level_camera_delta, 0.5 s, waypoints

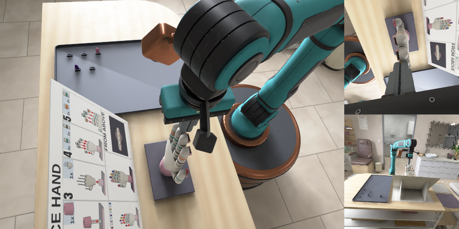R 79 410 195, 1 100 0, -97 1 -23, 1. Camera 692, 11 88 47, 99 -12 0

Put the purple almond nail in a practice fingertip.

R500499500499500500517
